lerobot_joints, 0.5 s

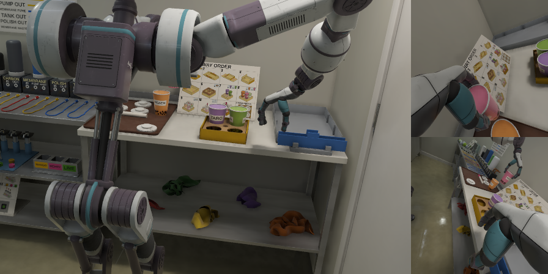R joints 27 118 -42 117 -18 30 87, 447 -517 942, -1 0 -100, 58 81 0, 82, tips 21 7 153, 30 109 155, 6 109 155. L joints 106 25 -75 73 80 -62 -4, 896 -12 1049, 1 2 -100, -64 77 0, 76, tips 21 -11 153, 30 -106 155, 6 -107 155. Torso joints 467. Base. Camera -1120 -403 1452, 93 10 -35, 13 -99 6
{"right_j1.pos": 26.8, "right_j2.pos": 118.0, "right_j3.pos": -42.2, "right_j4.pos": 117.2, "right_j5.pos": -18.1, "right_j6.pos": 29.7, "right_j7.pos": 87.1, "right_grip.pos": 69, "right_thumb_x.pos": 20.9, "right_thumb_y.pos": 6.5, "right_thumb_z.pos": 153.0, "right_index_x.pos": 29.6, "right_index_y.pos": 109.3, "right_index_z.pos": 154.8, "right_middle_x.pos": 5.7, "right_middle_y.pos": 109.0, "right_middle_z.pos": 154.6, "left_j1.pos": 105.9, "left_j2.pos": 24.8, "left_j3.pos": -74.9, "left_j4.pos": 73.4, "left_j5.pos": 80.5, "left_j6.pos": -61.8, "left_j7.pos": -4.1, "left_grip.pos": 64, "left_thumb_x.pos": 21.2, "left_thumb_y.pos": -10.6, "left_thumb_z.pos": 153.2, "left_index_x.pos": 30.3, "left_index_y.pos": -106.1, "left_index_z.pos": 154.8, "left_middle_x.pos": 5.7, "left_middle_y.pos": -107.2, "left_middle_z.pos": 154.5, "t1.pos": 466.9, "forward.pos": 0.0, "left.pos": 0.0, "turn_left.pos": 0.0}

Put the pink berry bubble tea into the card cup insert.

{"right_j1.pos": 27.0, "right_j2.pos": 118.1, "right_j3.pos": -42.3, "right_j4.pos": 117.3, "right_j5.pos": -18.0, "right_j6.pos": 29.7, "right_j7.pos": 87.0, "right_grip.pos": 69, "right_thumb_x.pos": 21.0, "right_thumb_y.pos": 6.3, "right_thumb_z.pos": 153.0, "right_index_x.pos": 29.6, "right_index_y.pos": 108.9, "right_index_z.pos": 154.8, "right_middle_x.pos": 5.7, "right_middle_y.pos": 108.6, "right_middle_z.pos": 154.6, "left_j1.pos": 106.8, "left_j2.pos": 22.4, "left_j3.pos": -77.7, "left_j4.pos": 85.7, "left_j5.pos": 73.9, "left_j6.pos": -62.7, "left_j7.pos": 12.4, "left_grip.pos": 51, "left_thumb_x.pos": 23.2, "left_thumb_y.pos": -24.6, "left_thumb_z.pos": 153.2, "left_index_x.pos": 30.1, "left_index_y.pos": -96.7, "left_index_z.pos": 154.7, "left_middle_x.pos": 5.8, "left_middle_y.pos": -101.5, "left_middle_z.pos": 153.7, "t1.pos": 466.1, "forward.pos": 0.1, "left.pos": 0.1, "turn_left.pos": 0.0}
